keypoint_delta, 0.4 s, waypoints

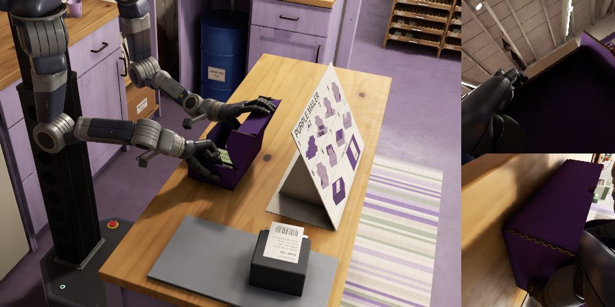R -1 874 1098, 72 56 -41, 41 13 90, 4, tips 15 37 123, 23 57 125, 6 55 123, -10 43 56, -22 42 51. L 112 786 1185, 73 44 -52, -36 90 25, 96, tips 16 37 106, 21 -130 107, 4 -131 108, -12 -130 104, -32 -127 80. Base. Camera 1810, 2 59 81, 100 -4 0

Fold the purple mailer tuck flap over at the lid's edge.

R500501500499499496503500504t500497500i500503500m500502500r500500500l501499501 L495473504489510509500517502t499486512i500499500m500501500r500499500l501502503 B500500500
